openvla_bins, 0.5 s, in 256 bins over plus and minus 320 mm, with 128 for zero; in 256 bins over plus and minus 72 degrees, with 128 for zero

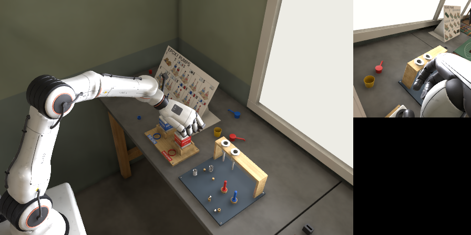R 51 42 1364, 17 50 85, 88 31 -37, 28, tips 23 32 155, 23 100 157, 9 62 105, -14 58 93, -30 56 84. Base. Camera 1942, -1 -73 -68

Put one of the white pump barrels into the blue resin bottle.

166 135 111 109 103 115 52 128 128 128 128 128 128 128 128 128 128 128 128 128 128 128 128 128 128
